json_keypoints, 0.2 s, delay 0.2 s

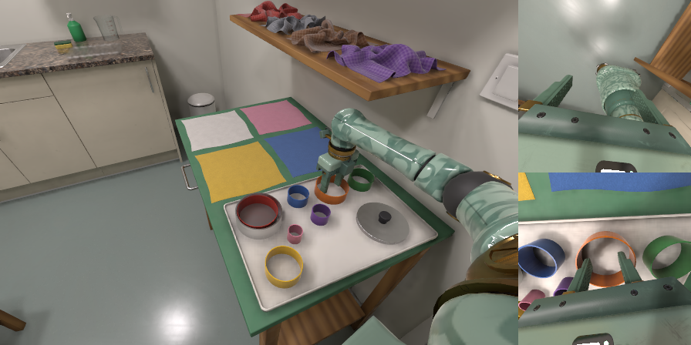R 456 -512 856, -1 0 -100, -1 -100 0, 47. L 321 218 914, 1 -1 -100, 0 -100 1, 110. Base. Head -33 42. Camera 137 -46 1378, 62 -40 -67, -54 -84 0
{"right": {"points": [456.4, -512.4, 976.1, 456.2, -478.7, 856.1, 455.4, -545.8, 856.0]}, "left": {"points": [319.9, 218.8, 1033.6, 320.5, 152.7, 914.2, 320.7, 282.7, 913.0]}, "base": [0.0, 0.0, 0.000], "head": [-0.575, 0.734]}

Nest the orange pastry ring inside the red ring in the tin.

{"right": {"points": [456.0, -511.9, 967.5, 455.9, -480.1, 847.5, 455.2, -544.2, 847.6]}, "left": {"points": [319.8, 218.8, 1033.7, 320.5, 152.7, 914.3, 320.6, 282.7, 913.1]}, "base": [-0.1, -0.2, 0.000]}
